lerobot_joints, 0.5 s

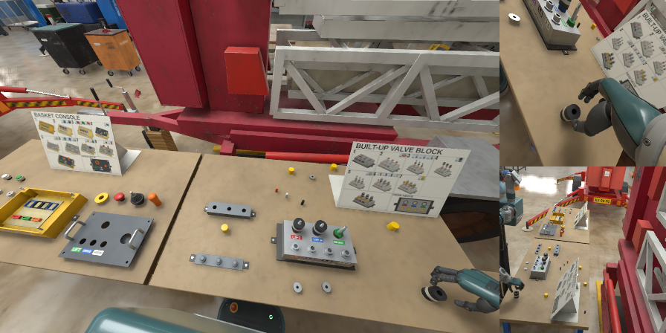R joints 84 102 -126 79 152 -46 -103, 285 -564 74, 1 0 -100, 78 62 1, 45, tips 15 17 124, 24 76 126, 6 77 125, -10 40 66, -21 39 60. Torso joints 831. Base. Camera 128 7 699, 64 13 -75, 19 -98 -1
{"j1.pos": 84.4, "j2.pos": 102.3, "j3.pos": -126.0, "j4.pos": 78.6, "j5.pos": 152.3, "j6.pos": -45.6, "j7.pos": -102.6, "grip.pos": 47, "thumb_x.pos": 14.9, "thumb_y.pos": 16.9, "thumb_z.pos": 124.2, "index_x.pos": 24.1, "index_y.pos": 76.3, "index_z.pos": 125.5, "middle_x.pos": 5.9, "middle_y.pos": 77.1, "middle_z.pos": 124.9, "ring_x.pos": -10.0, "ring_y.pos": 40.4, "ring_z.pos": 65.7, "little_x.pos": -21.0, "little_y.pos": 39.0, "little_z.pos": 59.6, "t1.pos": 830.9, "forward.pos": 0.0, "left.pos": 0.0, "turn_left.pos": 0.0}

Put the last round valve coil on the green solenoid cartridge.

{"j1.pos": 85.0, "j2.pos": 101.3, "j3.pos": -128.5, "j4.pos": 77.7, "j5.pos": 154.7, "j6.pos": -44.8, "j7.pos": -104.7, "grip.pos": 47, "thumb_x.pos": 15.0, "thumb_y.pos": 17.2, "thumb_z.pos": 124.2, "index_x.pos": 24.0, "index_y.pos": 75.9, "index_z.pos": 125.5, "middle_x.pos": 5.8, "middle_y.pos": 77.2, "middle_z.pos": 124.8, "ring_x.pos": -10.2, "ring_y.pos": 40.5, "ring_z.pos": 64.8, "little_x.pos": -21.1, "little_y.pos": 39.0, "little_z.pos": 59.3, "t1.pos": 830.9, "forward.pos": -0.1, "left.pos": -0.1, "turn_left.pos": 0.0}
